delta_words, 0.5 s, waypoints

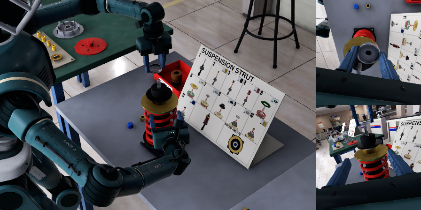R -19 1028 1218, -16 -1 99, 99 0 16, 80. L -51 961 1411, -1 100 2, 93 0 37, 47. Base. Camera 2022, -3 63 78, 100 4 0

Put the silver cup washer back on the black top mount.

R right 0 tipaway 0 L right 11 up 12 near 57 ccw 11 close 10
